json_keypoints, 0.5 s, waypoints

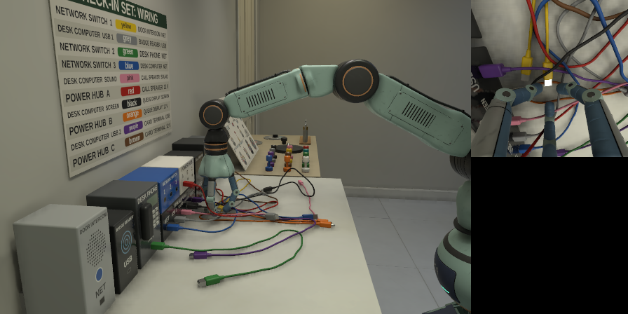R 624 66 25, -1 2 -100, -82 57 1, 29, tips 0 -21 147, 18 11 146, -22 13 147. Base. Camera 394 1000 381, 18 -96 -22, -98 -19 -1
{"arm": {"points": [624.5, 64.1, 144.6, 644.2, 52.0, 24.3, 603.5, 80.1, 25.0], "thumb": [0.0, -21.4, 146.7], "index": [18.0, 11.0, 146.2], "middle": [-22.1, 13.1, 146.9]}, "base": [0.0, 0.0, 0.000]}

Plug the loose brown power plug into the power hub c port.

{"arm": {"points": [625.1, 49.1, 135.2, 641.0, 39.0, 15.0, 608.2, 61.6, 15.4], "thumb": [0.0, -16.0, 146.5], "index": [15.4, 8.8, 146.6], "middle": [-16.5, 9.3, 146.6]}, "base": [0.0, 0.1, 0.000]}
